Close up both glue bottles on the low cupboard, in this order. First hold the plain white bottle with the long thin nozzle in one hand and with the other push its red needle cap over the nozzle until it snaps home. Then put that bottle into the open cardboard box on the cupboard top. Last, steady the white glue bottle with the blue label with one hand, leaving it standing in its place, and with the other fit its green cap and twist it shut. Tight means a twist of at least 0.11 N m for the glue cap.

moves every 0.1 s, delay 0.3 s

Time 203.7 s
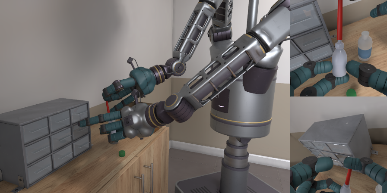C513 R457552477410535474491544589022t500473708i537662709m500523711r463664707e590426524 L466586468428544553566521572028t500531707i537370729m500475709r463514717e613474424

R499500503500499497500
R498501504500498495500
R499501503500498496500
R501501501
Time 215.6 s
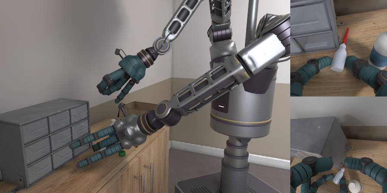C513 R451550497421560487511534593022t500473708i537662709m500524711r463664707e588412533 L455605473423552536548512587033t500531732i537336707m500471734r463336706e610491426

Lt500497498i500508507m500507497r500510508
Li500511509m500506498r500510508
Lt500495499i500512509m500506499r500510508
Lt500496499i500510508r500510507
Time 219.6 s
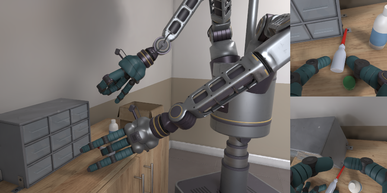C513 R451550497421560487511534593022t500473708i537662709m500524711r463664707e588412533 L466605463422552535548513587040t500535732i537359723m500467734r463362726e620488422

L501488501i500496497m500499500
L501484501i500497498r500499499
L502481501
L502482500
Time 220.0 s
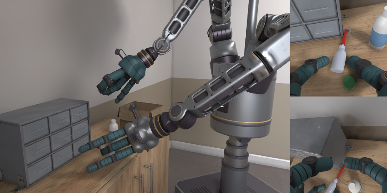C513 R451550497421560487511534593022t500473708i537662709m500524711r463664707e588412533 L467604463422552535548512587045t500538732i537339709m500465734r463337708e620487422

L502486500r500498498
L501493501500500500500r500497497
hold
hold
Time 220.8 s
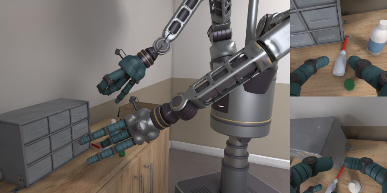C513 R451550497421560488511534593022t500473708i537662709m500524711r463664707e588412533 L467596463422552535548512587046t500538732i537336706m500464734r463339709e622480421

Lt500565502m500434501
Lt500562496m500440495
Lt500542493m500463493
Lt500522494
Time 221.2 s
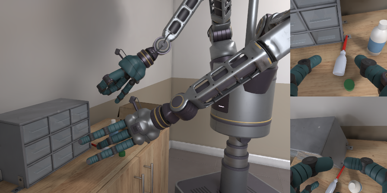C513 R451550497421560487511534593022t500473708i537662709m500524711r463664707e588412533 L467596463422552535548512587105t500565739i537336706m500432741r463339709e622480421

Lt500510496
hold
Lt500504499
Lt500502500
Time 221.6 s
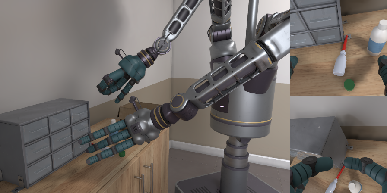C513 R451550497421560487511534593022t500473708i537662709m500524711r463664707e588412533 L467596463422552535548512587202t500616733i537336706m500384735r463339710e622480421

hold
Le497503501
Le501506500
Le501507500
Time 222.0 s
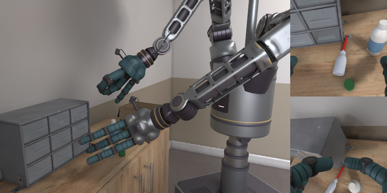C513 R451550497421560487511534593022t500473708i537662709m500524711r463664707e588412533 L467596463422552535548512587202t500620732i537336706m500384735r463339710e622480421

Le501508500
Lt500497500m500502500r500497497e501507500
L501498501499500498500t500491500m500508500e497500501
L500497502499500497500t500488500m500511500e490490503
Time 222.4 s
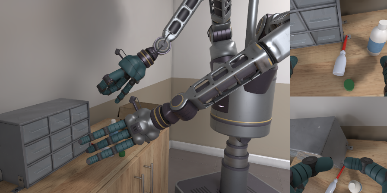C513 R451550497421560487511534593022t500473708i537662709m500524711r463664707e588412533 L467596463422552535548512587202t500620732i537336706m500384735r463339710e623482421

L499495502498501496500t500490499m500511499e484482504
Re502507496 L500496502498501496500t500492499m500510499e482479506
L501496502498501495500t500493499m500511499
L500493501497501495500t500494500m500512500
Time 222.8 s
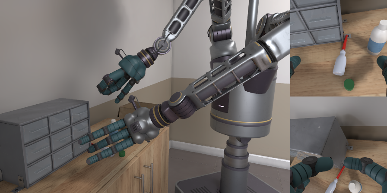C513 R451550497421560487511534593022t500473708i537662709m500524711r463664707e588412533 L467596463424555535548511587188t500610733i537336707m500393735r463340711e622481421

L500495502497501494500t500493500m500513500
L499496502496500493500t500493500m500513501
L499496502496501492500t500492499m500513500
L500495502496501492500t500492499m500512500
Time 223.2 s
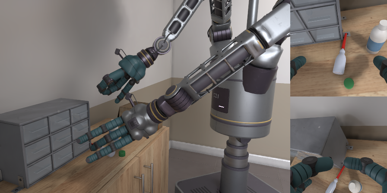C513 R451550497421560487511534593022t500473708i537662709m500524711r463664707e589413533 L467595463428561534550511586166t500601732i537336707m500407734r463340711e616471423

L500495502496501492500t500492500m500512500
L500496502495501491500t500491500m500512500
L499497502495501491500t500490500m500512500
L498497501495501492500t500489500m500512500
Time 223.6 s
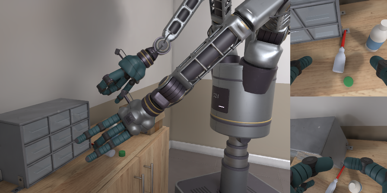C513 R451550497421560488511534593022t500473708i537662709m500524711r463664707e589413533 L467594463435569532551509585141t500592732i537336707m500423734r463340711e606458430

L499499501496501492500t500489500m500512500
L499499502495501491500t500490500m500512500
L498500502495501491500t500490500m500512500
L497500503495501492500t500490500m500512494
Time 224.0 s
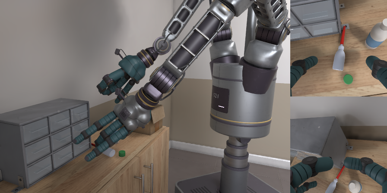C513 R451550497421560488511534593022t500473708i537662709m500524711r463664707e589413533 L467594463443577529553508584117t500582732i537336707m500437735r463340711e593445440

L498502502495501492500t500489500m500512487
L499502502495501492500t500488500m500511481
L498502502495501492500t500488500m500509482
L498503503495501492500t500488500m500503490
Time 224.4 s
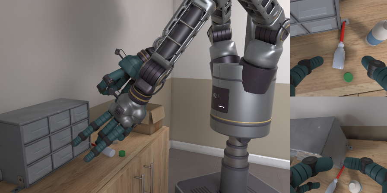C513 R451550497421560488511534593022t500473708i537662709m500524711r463664707e589413533 L466595463452584526555506583090t500571732i537336707m500453731r463340711e581437453

L498504503495501492500t500488498m500502495
L498504503495501492500t500488491
L498503503495500492500t500488485
L499503503495500493500t500489481
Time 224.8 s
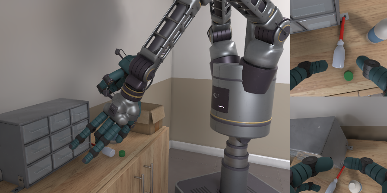C513 R451550497421560488511534593022t500473708i537662709m500524711r463664707e589413533 L465597463462590522557504582066t500557732i537336707m500463712r463340711e571435466

L499502502496501494500t500491490i500501501m500502499r500496496
L499502502496501494500t500498502i500505505m500505498r500500499
L499502502497501495500t500502501i500500499m500501500r500495496
L499502503497501496500t500500494i500499499
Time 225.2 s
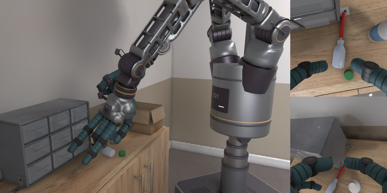C513 R451550497421560487511534593022t500473708i537662709m500524711r463664707e589413533 L465599463472594517558502582049t500541715i537336707m500464711r463340711e562436478

L500501502497500496500t500500497i500498498m500501500r500493494
L499500502497500497500t500501497i500495495m500498500r500494495
L501500502498500497500t500500499i500495495r500495495e494510504
L500500502499501498500t500499496i500494494r500497497e497510498
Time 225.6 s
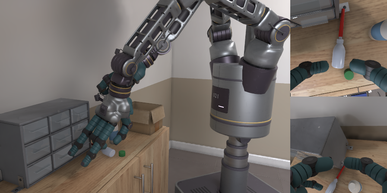C513 R451550497421560487511534593022t500473708i537662709m500524711r463664707e589413533 L464600463479597515559501581045t500539711i537340711m500466710r463340711e557439485

Li500496496e498508498
L501499501499500500500t500499498
hold
Li500496496
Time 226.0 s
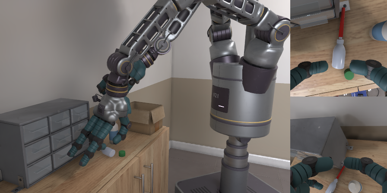C513 R451550497421560487511534593022t500473708i537662709m500524711r463664707e589412533 L464601464483598513559500581047t500539709i537341711m500464710r463336706e555440488

Li500496496
Li500496496
L501499501i500496496
L501501501498501499500i500496496e497509500
L500503501497501498500i500496497e496511502
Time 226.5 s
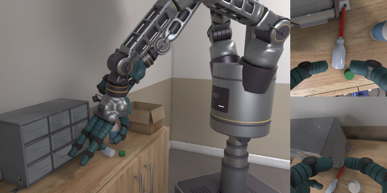C513 R451550497421560487511534593022t500473708i537662709m500524711r463664707e589413533 L464601464483598512559500581046t500539708i537343713m500464710r463336706e555440488

L500504501
L500504501
L501504501499500500500i500494494
L501503501i500494494
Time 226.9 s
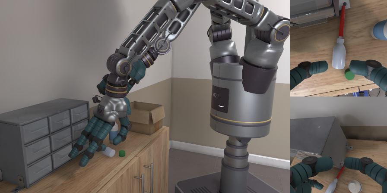C513 R451550497421560487511534593022t500473708i537662709m500524711r463664707e589413533 L464602463484598510560501580046t500539708i537346716m500464710r463336706e555441488

L500503502i500494494
L500503501i500496496
L501504501i500496497
L501504501
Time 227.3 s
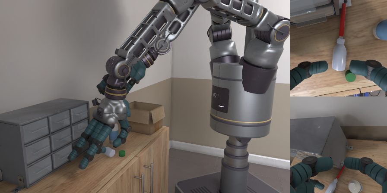C513 R451550497421560487511534593022t500473708i537662709m500524711r463664707e589413533 L464605463485598509560502580046t500539708i537343713m500464710r463336706e554443489

L501504502i500496496
L501504501i500494494
L501504501i500494494
L500503501i500496497
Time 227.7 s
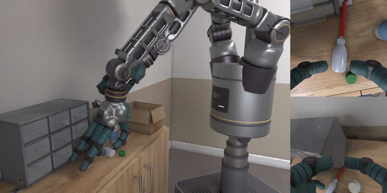C513 R451550497421560487511534593022t500473708i537662709m500524711r463664707e589413533 L464607463485598509560502580046t500539708i537343713m500464710r463336706e553445489

L500503501
L501503501i500496496
L501504501i500494494
L501504501i500494494
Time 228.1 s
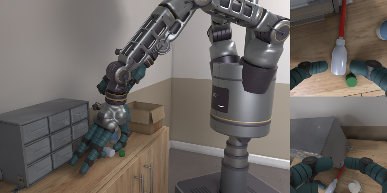C513 R451550497421560487511534593022t500473708i537662709m500524711r463664707e589413533 L464610463485598509560502580046t500539708i537344714m500464710r463336706e553447488

L501497501t500500501i500493494
Lm500500501
hold
Li500494494
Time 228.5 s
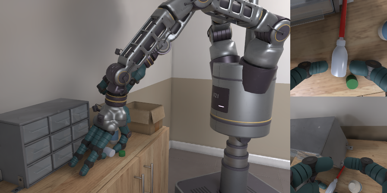C513 R451550497421560487511534593022t500473708i537662709m500524711r463664707e589413533 L464611463485598509560502580046t500538707i537344714m500464710r463336706e553449488

hold
Li500495495
Lt500495500i500496496m500505500
hold
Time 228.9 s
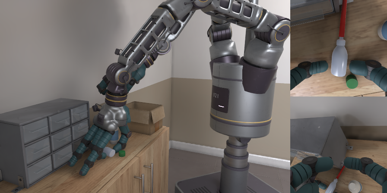C513 R451550497421560487511534593022t500473708i537662709m500524711r463664707e589413533 L464611463485598509560502580046t500538708i537340710m500464711r463336706e553448488

Lt500495500m500505500
Lt500496500m500505500
Li500494495m500505500
Lt500497500m500505500
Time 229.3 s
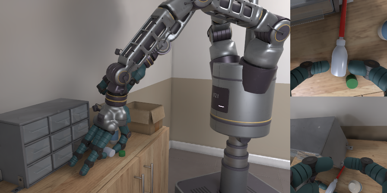C513 R451550497421560487511534593022t500473708i537662709m500524711r463664707e589413533 L464611463485598509560502580038t500535708i537341712m500468711r463336706e553448488

Lt500502500m500501500
Lt500500499i500498498m500502498r500503503
Lt500499498i500505504m500504497r500510508
Li500510508m500504498r500510508
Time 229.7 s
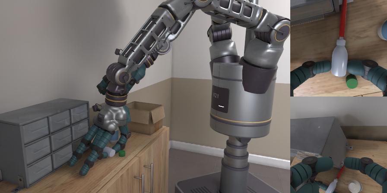C513 R451550497421560487511534593022t500473708i537662709m500524711r463664707e589413533 L464611463485598509560502580031t500532708i537338709m500472711r463336706e553448488

Lt500497499i500510508m500504499r500510508
Li500506505r500510508
Li500502502r500510508
Li500501501m500504499r500510508
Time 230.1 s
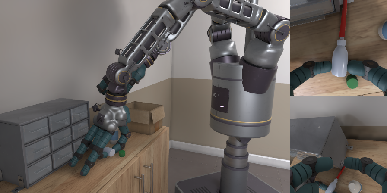C513 R451550497421560487511534593022t500473708i537662709m500524711r463664707e589413533 L464611463485598508560502580031t500532707i537349718m500473710r463342712e553448488

Lr500510508
L502497502m500505498r500510507
L503490500
L505483500503500500500
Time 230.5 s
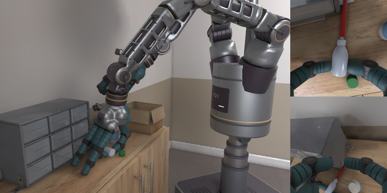C513 R451550497421560487511534593022t500473708i537662709m500524711r463664707e589413532 L464610463484598507560504580030t500532707i537354722m500474710r463345715e553447489

L507479500505500503500t500497499i500501500r500509506
L508479502508500507500r500509506
L508483504510500511500i500502501
R501498501 L507487505511500513500i500506504
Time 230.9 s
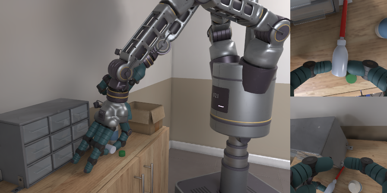C513 R451550497421560488511534593022t500473708i537662709m500524711r463664707e589413532 L465606463483598509560503580030t500532707i537354722m500474711r463355722e554444488

L507488506512500514500
L506488507513500514500
L506489507513500514500e542521442
L505492507513500515500e541529446
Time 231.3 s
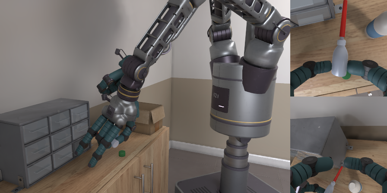C513 R451550497421560488511534593022t500473708i537662709m500524711r463664707e589413532 L467600465468593520559503580030t500532707i537359724m500474711r463363727e566436472

R500498503 L504494507513500515500e542537448
L503496508513500515500e544547449
L503496508513500515500e546554452
R502500500500499500500 L503496507513500516500e546561457
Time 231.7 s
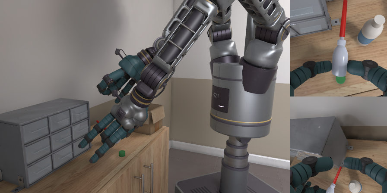C513 R451550497421560487511534593022t500473708i537662709m500524711r463664707e589413533 L469597468451580534559502581030t500532707i537362726m500474711r463363727e583440451

R503502497499497500500 L503496507513500516500e547565463
R505505495499494501500 L503497508513499516500e544570470
R506508491498492501500e482499508 L502497508512499515500e540568478
R508510488497490501500e465499518 L502497507511499514500e533563486
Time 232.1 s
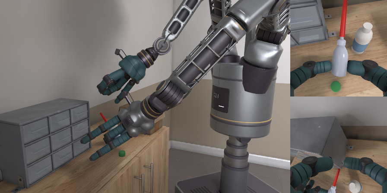C513 R452551497421560487510534593022t500473708i537662709m500524711r463664707e588412533 L469595472437563546560501580030t500532707i537362726m500474711r463363727e600457432

R510512487497489501500 L502497505510499512500
R508511489497491501500 L501498505508499510500
R508512491498494500500 L502498505506500508500
R506509495 L502498503504499505500
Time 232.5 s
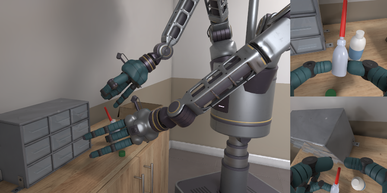C513 R454555492422557476498536593022t500473708i537661709m500524711r463664707e579411538 L470594475427542554559500581030t500532707i537362726m500474711r463363727e616481423

R503504498
L501498502501500501500
hold
hold
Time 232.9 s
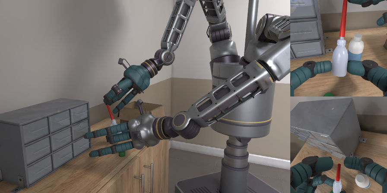C513 R457560488423556470492538592022t500473708i537661709m500524711r463664707e571413541 L470593476423531556559500581030t500532707i537362726m500474711r463363727e623494422

hold
R501504499
R501510497
R503514495
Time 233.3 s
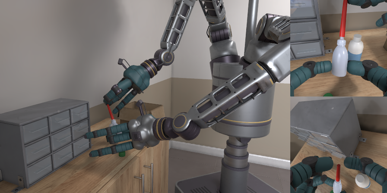C513 R457560488423557470492538592022t500473708i537661709m500524711r463664707e570413542 L470593476423531556559499581030t500532707i537362726m500474711r463363727e623495422

R506513495
R507512496
R506508497
hold
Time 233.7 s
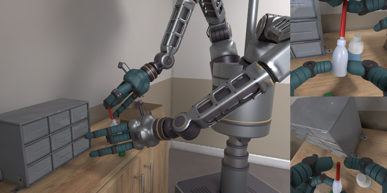C513 R457565486423557470492538592022t500473708i537661709m500524711r463664707e570416540 L470593476423531556559499581030t500532707i537362726m500474711r463363727e623495422

L500498502
hold
hold
R500499501t500503500i500503497m500497499
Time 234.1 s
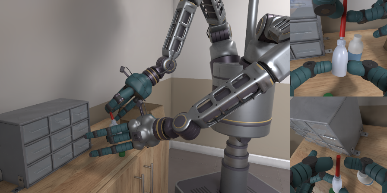C513 R459569484423556470492538592022t500473708i537661709m500524711r463664707e570420537 L470593476423531556559499581030t500532707i537362726m500474711r463363727e623495422

Rt500505500m500494499 L501498501
R500499501m500495500
R500498501t500504500m500495500
Rt500503500m500495500
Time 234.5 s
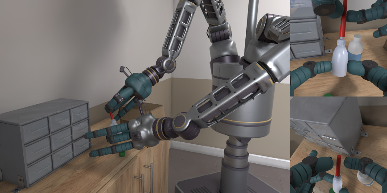C513 R459569484423557470492538592020t500474708i537661710m500523711r463664707e570420537 L470593476423531556559499581030t500532707i537362726m500474711r463363727e623495422

Rt500503500m500495500
Rt500504500m500495500
Rt500504500m500495500
Rt500501499i500503497m500497498r500498501
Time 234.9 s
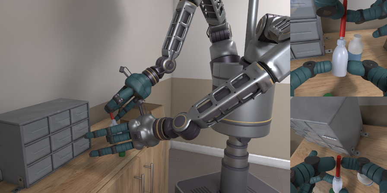C513 R459569484423557470492538592009t500479708i537660710m500516710r463664707e570420537 L470593476423531556559499581030t500532707i537362726m500474711r463363727e623495422

Rt500503497i500498502m500493495r500492506
Rt500505496i500493506m500490493r500490508
Ri500489508m500491495r500490508 Lt500498500i500500499m500506497
Rt500506498i500489508m500491496r500490508
Ri500491507r500490507 Li500501500
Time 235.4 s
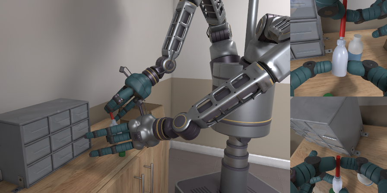C513 R459569484423557469492538592005t500480708i537659711m500514710r463661709e570420537 L470593476423531556559499581030t500532707i537362726m500474711r463363727e623495422

R500497502i500489507m500491496r500489507 Li500505502
R500496502t500505497i500490506r500489507 Li500506503
R500496502i500494504m500490495r500489506
Ri500494503r500489506 Li500504502
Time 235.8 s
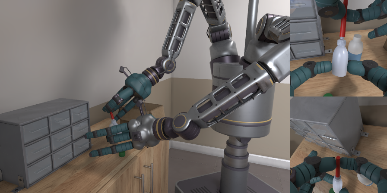C513 R459569484423557469492538592003t500482707i537647720m500513710r463648719e570420537 L470593476423531556559499581030t500532708i537363726m500474710r463363727e623495422

R500497502i500494503r500489506
Ri500497502r500490505
Ri500496502r500492504
Rt500504498m500493496r500497501
